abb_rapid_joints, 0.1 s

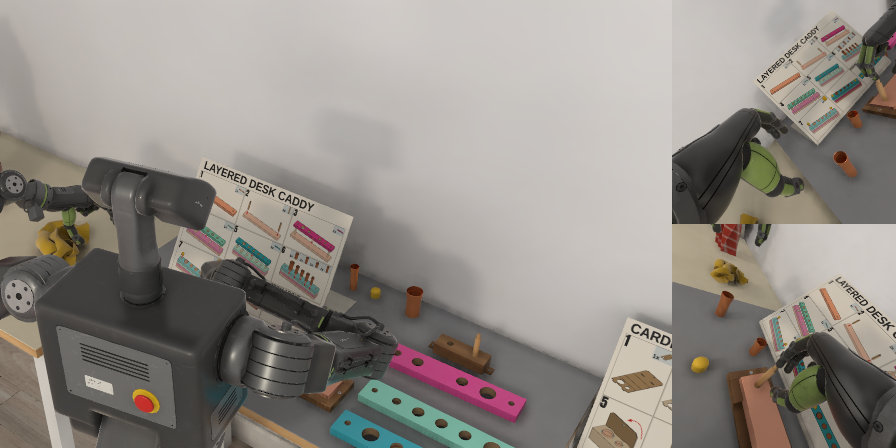R joints 56 16 -77 116 20 -75 56, 413 105 104, 17 16 -97, 78 59 24, 27, tips 15 26 124, 24 68 125, 6 68 125, -10 40 66, -21 39 59. L joints -20 73 27 104 111 -52 -39, 442 403 182, 26 -24 -94, -77 54 -35, 70, tips 15 -5 124, 24 -89 125, 6 -90 125, -10 -40 66, -21 -39 59. Torso joints 461. Base. Camera -853 -616 1300, 78 28 -57, 36 -93 4
T_ROB_R: MoveAbsJ [56.0,15.7,-77.0,116.1,20.4,-74.6,55.6], vmax, fine, tool0;
T_ROB_R: g_MoveTo 27.5;
T_ROB_R: Set_thumb [15.2,25.8,124.3];
T_ROB_R: Set_index [23.5,68.3,125.3];
T_ROB_R: Set_middle [5.9,68.2,125.4];
T_ROB_R: Set_ring [-9.9,40.2,65.9];
T_ROB_R: Set_little [-21.5,38.8,59.5];
T_ROB_L: MoveAbsJ [-20.1,73.5,27.0,103.6,110.8,-51.6,-38.7], vmax, fine, tool0;
T_ROB_L: g_MoveTo 69.6;
T_ROB_L: Set_thumb [15.0,-4.6,124.4];
T_ROB_L: Set_index [23.9,-88.8,125.3];
T_ROB_L: Set_middle [5.8,-89.6,125.3];
T_ROB_L: Set_ring [-9.7,-40.1,66.3];
T_ROB_L: Set_little [-21.2,-39.5,59.2];
Set_torso [460.9];
Set_base [0.0,0.0,0.0];

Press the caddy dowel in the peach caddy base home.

T_ROB_R: MoveAbsJ [55.7,15.8,-77.1,116.1,20.1,-74.4,55.6], vmax, fine, tool0;
T_ROB_R: Set_thumb [14.4,25.4,124.6];
T_ROB_R: Set_index [24.0,68.4,125.3];
T_ROB_R: Set_middle [5.9,69.0,125.4];
T_ROB_R: Set_ring [-9.9,40.3,66.0];
T_ROB_R: Set_little [-20.9,39.4,59.7];
T_ROB_L: g_MoveTo 70.1;
T_ROB_L: Set_thumb [15.1,-3.9,124.4];
T_ROB_L: Set_index [23.7,-88.4,125.3];
T_ROB_L: Set_middle [5.8,-89.7,125.3];
T_ROB_L: Set_ring [-9.8,-40.8,66.0];
T_ROB_L: Set_little [-20.9,-39.5,59.3];
Set_base [-0.2,-0.1,0.0];
